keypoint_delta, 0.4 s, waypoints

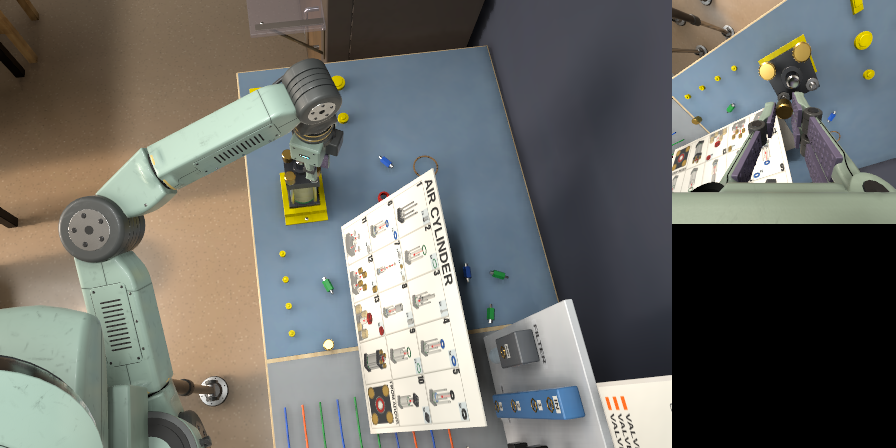R -18 914 427, 0 100 0, 33 0 94, 20. Base. Camera 1938, 2 95 33, 100 -2 0

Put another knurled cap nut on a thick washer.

R498507500503501508498501493 B500500500
